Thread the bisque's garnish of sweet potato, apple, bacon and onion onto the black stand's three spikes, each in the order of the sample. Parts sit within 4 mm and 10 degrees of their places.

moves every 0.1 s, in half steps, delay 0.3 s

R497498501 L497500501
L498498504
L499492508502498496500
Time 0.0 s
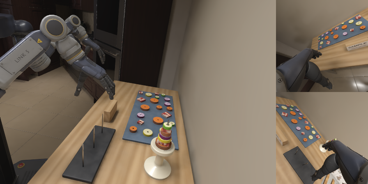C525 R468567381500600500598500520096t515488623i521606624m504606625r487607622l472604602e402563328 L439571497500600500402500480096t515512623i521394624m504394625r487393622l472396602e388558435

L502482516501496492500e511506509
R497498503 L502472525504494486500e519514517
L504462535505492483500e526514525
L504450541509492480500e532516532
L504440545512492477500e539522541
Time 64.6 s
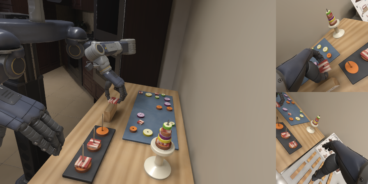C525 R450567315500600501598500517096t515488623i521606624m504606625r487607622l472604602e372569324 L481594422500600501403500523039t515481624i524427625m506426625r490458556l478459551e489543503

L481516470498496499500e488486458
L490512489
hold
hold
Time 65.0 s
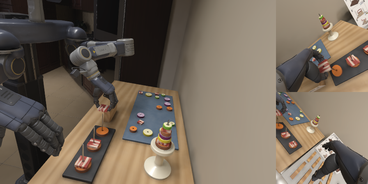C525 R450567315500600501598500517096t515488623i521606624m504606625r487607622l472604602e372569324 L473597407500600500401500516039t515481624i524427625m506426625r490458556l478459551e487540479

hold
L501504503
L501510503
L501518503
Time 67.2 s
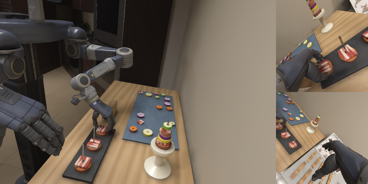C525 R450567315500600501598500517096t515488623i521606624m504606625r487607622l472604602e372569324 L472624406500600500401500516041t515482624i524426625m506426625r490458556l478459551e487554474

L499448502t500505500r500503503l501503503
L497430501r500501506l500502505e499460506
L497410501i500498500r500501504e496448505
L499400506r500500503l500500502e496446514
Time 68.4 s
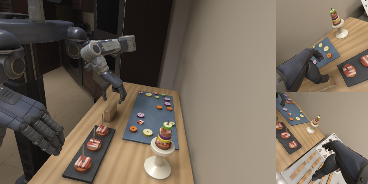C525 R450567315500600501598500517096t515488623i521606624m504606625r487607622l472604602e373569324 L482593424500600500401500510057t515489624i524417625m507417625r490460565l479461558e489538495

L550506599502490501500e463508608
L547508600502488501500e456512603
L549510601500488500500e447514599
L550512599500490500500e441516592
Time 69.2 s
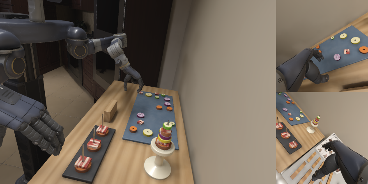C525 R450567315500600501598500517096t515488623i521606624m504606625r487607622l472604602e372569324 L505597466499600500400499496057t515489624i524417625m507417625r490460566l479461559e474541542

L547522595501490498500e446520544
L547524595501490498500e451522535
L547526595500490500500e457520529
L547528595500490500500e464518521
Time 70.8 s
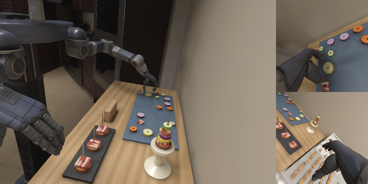C525 R450567315500600501598500517096t515488623i521606624m504606625r487607622l472604602e373569324 L536620525500600500403500475057t515489624i524417625m507417625r490460566l479461559e446558565

L498500499
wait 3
L498522499t500495500i500505500m500505500
L499542497
L498542499t500495500i500505500m500505500
L498530499t500496500i500505500m500505500
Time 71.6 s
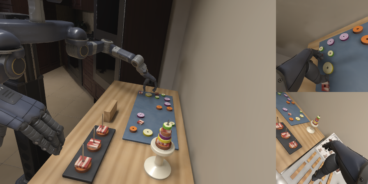C525 R450567315500600501598500517096t515488623i521606624m504606625r487607622l472604602e373569324 L536620524500600500403500474057t515489624i524417625m507417625r490460566l479461559e447558564

L497516501t500496500i500505500m500505500
Lt500496500i500505500m500505500
Lt500501500i500505500m499500500
L497500501t500497500i500501500m500501500
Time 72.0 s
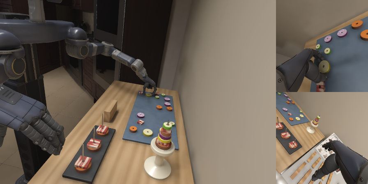C525 R450567315500600501598500517096t515488623i521606624m504606625r487607622l472604602e373569324 L536629524500600500403500474045t515484624i524424625m506424625r490460566l479461559e447563564

L497486501t501493499i499503499m500503499r500500498l500500498e502486501
L498470499t501490499m500504499r500500497l501500497e501474503
L493448490t501490499i499505499m500505499
L487434475r500500497l501499497
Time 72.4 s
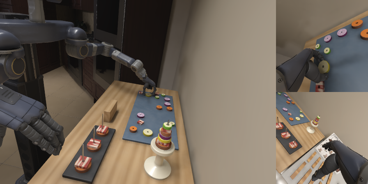C525 R450567315500600501598500517096t515488623i521606624m504606625r487607622l472604602e373569324 L536629524500600500403500474043t515484625i524426626m506425625r490460566l479461559e447564564

L477436448500502500500m500505499r500500497
L467446422500504500500l500500498e524472491
L462458409500504500500r500500497l500500498e534474482
L458468402500504500500e544478476
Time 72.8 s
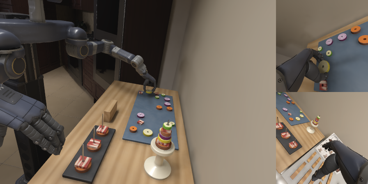C525 R450567315500600500598500517096t515488623i521606624m504606625r487607622l472604602e373569324 L535619522500600500403500474041t515482625i524426625m506426625r490460563l479461556e447557564

L456474402500504500500t500491499r500499497l500499498e547484473
L458474402500504500500e556484462
L456476402499504502500e559484456
L457474400500506500500r499499499l500499499e563482447
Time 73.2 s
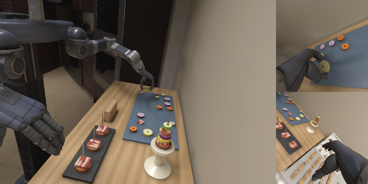C525 R450567315500600501598500517096t515488623i521606624m504606625r487607622l472604602e372569324 L527610503500600500403500477041t515482625i524426625m506426625r490460559l479460554e454552561

L457476400500506500500e566486435
L457476400498506499500e566486426
L456482402499504502500r500499499l500499499e564488419
L456480402499504502500e561490413
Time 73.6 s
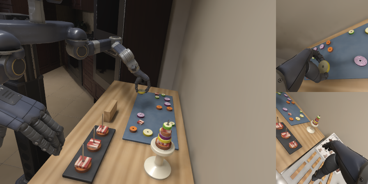C525 R450567315500600501598500517096t515488623i521606624m504606625r487607622l472604602e373569323 L517604481500600501402500480041t515482625i524427625m506426625r490459557l479459552e466549551

L457482400500506500500e555492406
L457484400500506500500e547490399
L457486400499506502500e539492393
L454486401499506502500e530492393
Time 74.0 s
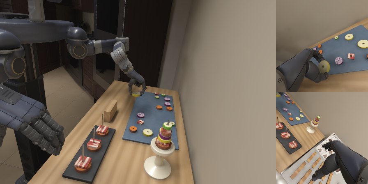C525 R450567315500600501598500517096t515488623i521606624m504606625r487607622l472604602e372569324 L508600459500600500401500484041t515482625i524427625m506426625r490458556l478458551e480546534

L454488401498506499500e520488391
L454490401498506499500e507472387
L457490400e499472390
L457492400500504500500e492490389
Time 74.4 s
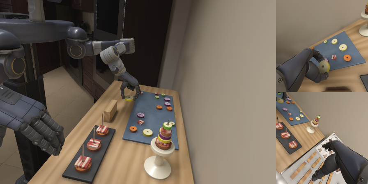C525 R450567315500600501598500517096t515488623i521606624m504606625r487607622l472604602e372569324 L499597437500600500401500488041t515482625i524427625m506426625r490458556l478458551e488543511

L456494402500506500500e486502393
L456496402500506500500e478504396
L456498402497506501500e470504399
L456500402e463506402
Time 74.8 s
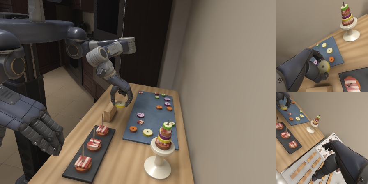C525 R450567315500600501598500517096t515488623i521606624m504606625r487607622l472604602e372569324 L489595415500600500400500492041t515482625i524427625m506426625r490458556l478458551e488539486

L456500402498504499500e455510404
L454498401498506499500e447510407
L456498402e440510410
L457500404498504499500e432512413
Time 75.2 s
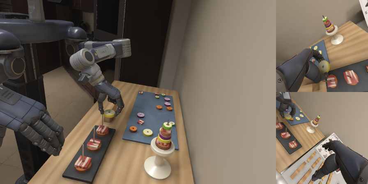C525 R450567315500600501598500517096t515488623i521606624m504606625r487607622l472604602e372569324 L480595393500600500400500495041t515482625i524427625m506426625r490458556l478458551e482540464

L459502410e428514422
L465506421498504499500e428514431
L476512446
L485514469
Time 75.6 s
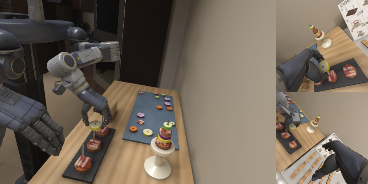C525 R450567315500600501598500517096t515488623i521606624m504606625r487607622l472604602e373569324 L470595371500600500400500498041t515482625i524427625m506426625r490458556l478458551e469542445

L494510489
hold
hold
hold
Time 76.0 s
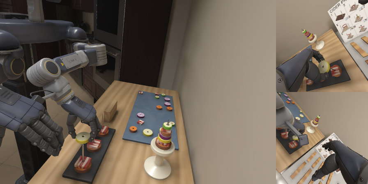C525 R450567315500600501598500517096t515488623i521606624m504606625r487607622l472604602e373569324 L464598357500600500400500500041t515482625i524427625m506426625r490458556l478458551e456545434

hold
hold
hold
hold
hold
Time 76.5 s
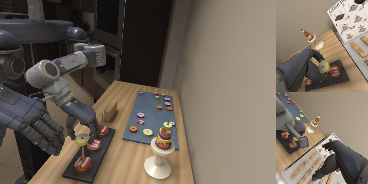C525 R450567315500600501598500517096t515488623i521606624m504606625r487607622l472604602e373569324 L464598357500600500400500500041t515482625i524427625m506426625r490458556l478458551e456545434

L498502505
L499510506
L500518504
L498526504
L498534504
L498542504
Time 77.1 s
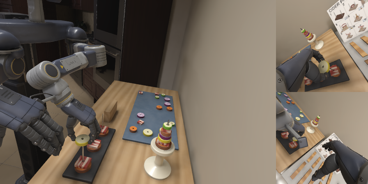C525 R450567315500600501598500517096t515488623i521606624m504606625r487607622l472604602e373569324 L464599357500600500400500500041t515482625i524427625m506426625r490458556l478458551e457546434

L498550504
L498558504e492526492
L500560504
L498554504
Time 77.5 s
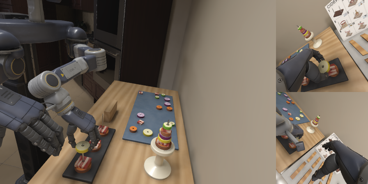C525 R450567315500600501598500517096t515488623i521606624m504606625r487607622l472604602e373569324 L464608357500600500400500500041t515482625i524426625m506426625r490458556l478458551e457550434

L498536505
L498518505
hold
L498500504
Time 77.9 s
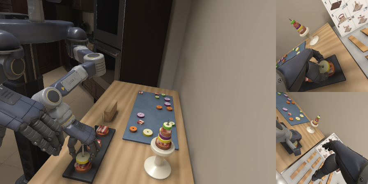C525 R450567315500600501598500517096t515488623i521606624m504606625r487607622l472604602e373569323 L464620357500600500400500500041t515482625i524426625m506426625r490458556l478458551e456556433

hold
Lt498491498i500504500r500499500
Lt499493499i500503500m500503499
Lt500498500i500501500m500501500
L500500504t501501500i500499500m500499500r500501500
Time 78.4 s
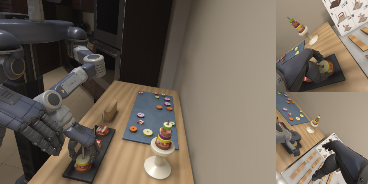C525 R450567315500600501598500517096t515488623i521606624m504606625r487607622l472604602e373569323 L464621357500600500400500500041t516482625i524426625m506426625r490458556l478458551e456557433

Lt500502500i500498500m500498500
L498496504t500503500i499497500m500497500
L498484504t500504500i499496500m500496500
L498468504500500500500t500506500i500493500m500493500r500501504l500502503
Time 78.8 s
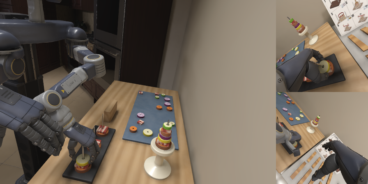C525 R450567315500600501598500517096t515488623i521606624m504606625r487607622l472604602e373569324 L464622357500600500400500500043t516484625i524425626m506425625r490458556l478458551e456557433

L499448502t499504500l500501503
L498430504r500501507l501502505
L498412504r500501505l500501502e496450498
L503404508r500500504l500500502
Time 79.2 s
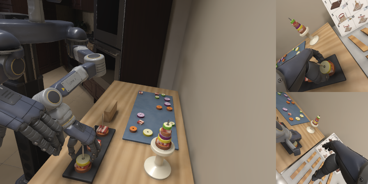C525 R450567315500600501598500517096t515488623i521606624m504606625r487607622l472604602e373569324 L464618357500600500400500500052t516488625i523421626m506421625r490459557l478458551e457556433

L524418526t500499500r500500502l501501503
L551442549r500500502
L571470567l501501503
L577492574e567490567
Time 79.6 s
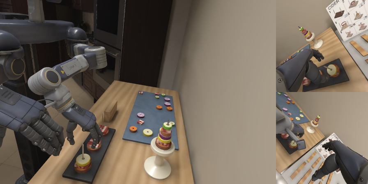C525 R450567315500600501598500517096t515488623i521606624m504606625r487607622l472604602e373569323 L465601357500600500400500500058t515490625i524417626m506417625r490460564l478460555e457546434

L578506576e560490571
L577508574
L577512574
L577518574
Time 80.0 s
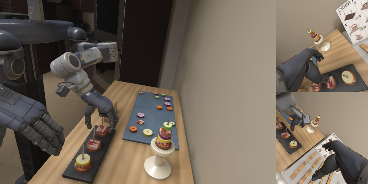C525 R450567315500600501598500517096t515488623i521606624m504606625r487607622l472604602e373569324 L479593370500600500400500500057t515489625i524417626m506417625r490460566l479461559e471542447

L577524574e536508571
L575528573e530508570
L573532572e526512570
L572536569e521518566
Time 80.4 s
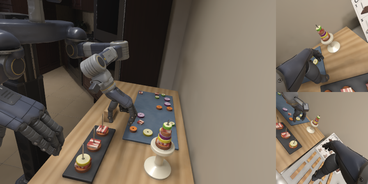C525 R450567315500600501598500517096t515488623i521606624m504606625r487607622l472604602e372569324 L496596385500600500400500500057t515489625i524417626m506417625r490460566l479461559e482542464

L571540567e516520562
L567548565e512524556
L558552557
L545554546
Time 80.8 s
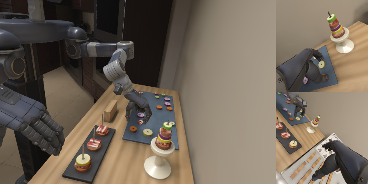C525 R450567315500600501598500517096t515488623i521606624m504606625r487607622l472604602e372569324 L513603400500600500400500500057t515489625i524417626m506417625r490460566l479461559e488544479

L528548530
L513536515
L502518505
hold
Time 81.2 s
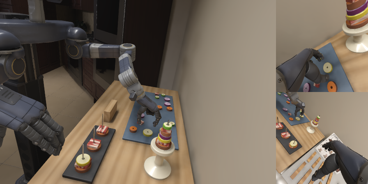C525 R450567315500600501598500517096t515488623i521606624m504606625r487607622l472604602e372569324 L526615412499600500400499500057t515489625i524417626m506417625r490460566l479461559e490550490

hold
hold
L499522502t500496500i500504500m500504500
L499544502i500505500m500505500e500520491
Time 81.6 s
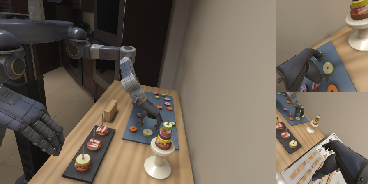C525 R450567315500600501598500517096t515488623i521606624m504606625r487607622l472604602e372569324 L528620413500600500400500500057t515489625i524417626m506417625r490460566l479461559e490553491

L497544501t500496500m500505500e499520487
L499530502t500496500i500505500m500505500e499514493
L498516504t500496500i500506500m500505500
L498504504t500496500i500506500m500505500
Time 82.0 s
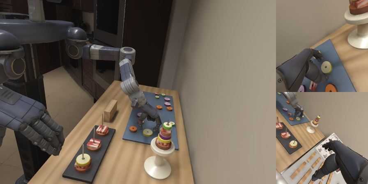C525 R450567315500600501598500517096t515488623i521606624m504606625r487607622l472604602e372569324 L527625413500600500400500500051t515487625i524420626m506420625r490460566l479461559e490556490

Lt500495500i500506500m500505500
L498500504t500499500i500502500m500501500
L498486504t500495499i499503499m500502499r500500499
L497468503t500490498i499505498m500504498r500500497l500500497
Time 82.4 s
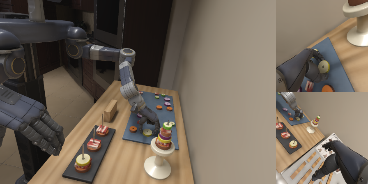C525 R450567315500600501598500517096t515488623i521606624m504606625r487607622l472604602e372569324 L527629413500600500400500500043t515484625i524426626m506426626r490460566l479461559e490557490

L492446499i499505499
L481432494m500504499r500500497l501500497
L460424482t501490499i500505500r500500497l501499498e498458486
L441422469l501499498e495456472
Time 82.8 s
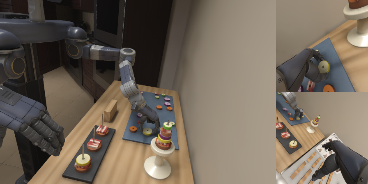C525 R450567315500600501598500517096t515488623i521606624m504606625r487607622l472604602e372569324 L527626413500600500400500500041t515483624i524427625m506427625r490460565l479461559e490556490

L428428461t501491499i499506499m500505499r500500497l500500498e492460464
L419440460r500500497l500500498
L414448457
L412454456r500499498l500499498
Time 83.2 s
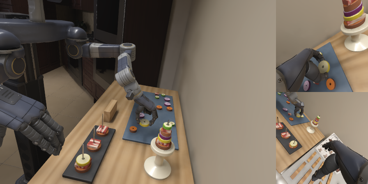C525 R450567315500600501598500517096t515488623i521606624m504606625r487607622l472604602e372569324 L520610409500600500400500500040t515482624i524427626m506427625r490460561l479460555e490548488

L409462453e480480436
L406472451e474482430
L404482451m500504499r499499499l500499499
L405492453
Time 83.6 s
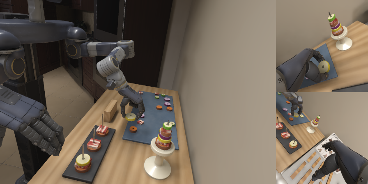C525 R450567315500600501598500517096t515488623i521606624m504606625r487607622l472604602e372569324 L502599399500600500400500500040t515483624i524427626m506427625r491460558l479460553e487542478

L412500456
L423506461r500499499e465506436
L444514473t501492499i500504499m500503499e474508456
L465516485t501493499r500499500e484510473
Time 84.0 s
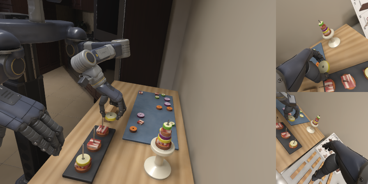C525 R450567315500600501598500517096t515488623i521606624m504606625r487607622l472604602e372569324 L479594387500600500400500500040t515483624i524427626m506427625r490459557l478459551e479541459

L485510495r500500501l500500501e491506485
Lt500493499
Lm500503500r500500501
L498500504
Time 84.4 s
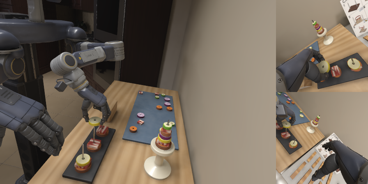C525 R450567315500600501598500517096t515488623i521606624m504606625r487607622l472604602e373569324 L468597382500600500400500500040t515483624i524427625m506427625r490458556l478459551e475542453

hold
L501504503
L504512502
L504518502
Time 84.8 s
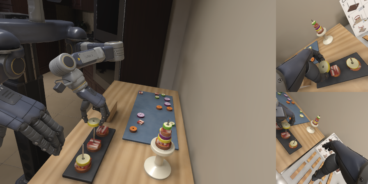C525 R450567315500600501598500517096t515488623i521606624m504606625r487607622l472604602e372569324 L468598382500600500400500500041t515483624i524427625m506427625r490458558l478459552e475542452

L501524503
L498534504
L497542503
L498550504e500526496
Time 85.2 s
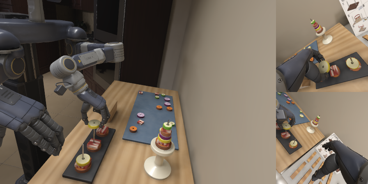C525 R450567315500600501598500517096t515488623i521606624m504606625r487607622l472604602e372569324 L469600382500600500400500500040t515483624i524427625m506427626r490458558l478459552e475543452

L498558504e497526492
L498560504e498528495
L498556504e498532495
L498538504e496520494
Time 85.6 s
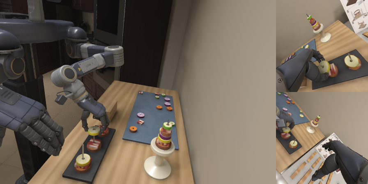C525 R450567315500600501598500517096t515488623i521606624m504606625r487607622l472604602e372569324 L469609382500600500400500500041t515483624i524427625m507427626r490458558l478459552e476548452

L498516504t501492499e499510497
L498504504l501500501e499504497
hold
Lt500493499r500500501
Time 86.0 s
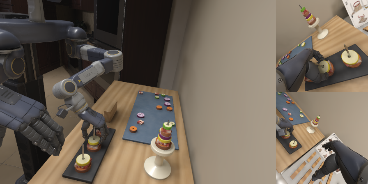C525 R450567315500600501598500517096t515488623i521606624m504606625r487607622l472604602e372569324 L469621382500600500400500500041t515483624i524427625m507427626r490458558l478459552e475554451

hold
Lt500495499i499503499m500502499
Lt500498500i500501500m500501500r500500499
L499500502t500501500i500499500m500499500
Lt500502500i500498500m500498500
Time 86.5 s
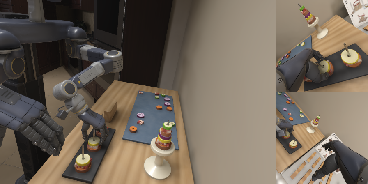C525 R450567315500600501598500517096t515488623i521606624m504606625r487607622l472604602e372569324 L468622382500600500400500500041t516483624i524427625m507427626r490458559l479459553e475554451

L498496504t500503500i500497500m500496500
L498484504t500504500i500495500m500495500
L499466502t500505500i500492500m500492500r500500502l500501502
L499446502t499503500
